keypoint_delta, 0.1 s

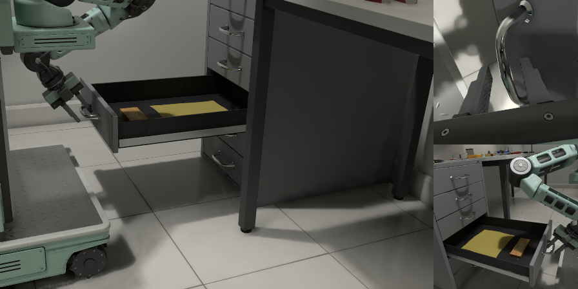R -382 578 1572, 52 82 24, 74 -57 35, 36. Camera 619, 2 39 92, 100 -5 0

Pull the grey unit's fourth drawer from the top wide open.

R493484497
